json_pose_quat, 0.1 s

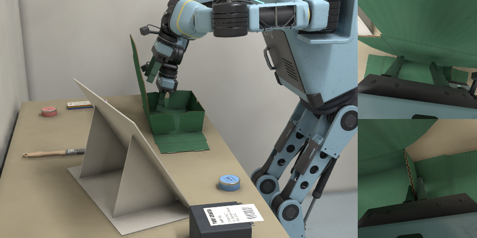R 498 -116 17, 27 -2 -96, -5 -100 0, 3. L 554 51 185, 45 -2 -89, -7 -100 -1, 68. Base. Camera 833 1857 671, -19 -92 -33, -98 21 -1
{"right": {"position": [0.498, -0.116, 0.017], "rotation": [0.005, 0.990, -0.023, 0.138], "gripper": 0.003}, "left": {"position": [0.554, 0.051, 0.185], "rotation": [0.004, 0.972, -0.033, 0.233], "gripper": 0.068}, "base": [0.000, 0.000, 0.000]}

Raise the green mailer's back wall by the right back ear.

{"right": {"position": [0.499, -0.116, 0.007], "rotation": [0.004, 0.991, -0.020, 0.135], "gripper": 0.004}, "left": {"position": [0.603, 0.048, 0.176], "rotation": [0.006, 0.970, -0.033, 0.241]}}
